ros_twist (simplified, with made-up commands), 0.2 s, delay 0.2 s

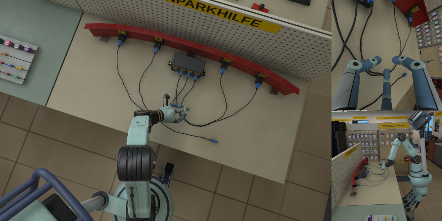R 448 -56 79, 46 -69 -56, -58 -71 40, 30, tips 0 -23 146, 20 12 146, -20 12 147. Base. Camera 275 -9 1193, 13 4 -99, 30 -95 0

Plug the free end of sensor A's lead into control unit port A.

twist: {linear: {x: -0.123, y: -0.183, z: -0.016}, angular: {x: 0.24, y: 0.10, z: -0.66}}
gripper: {position: 0.030}
thumb: {thumb_x: 0.000, thumb_y: 0.000, thumb_z: 0.000}
index: {index_x: 0.000, index_y: 0.000, index_z: 0.000}
middle: {middle_x: 0.000, middle_y: 0.000, middle_z: 0.000}
cmd_vel: {linear: {x: 0.000, y: 0.000}, angular: {z: 0.00}}
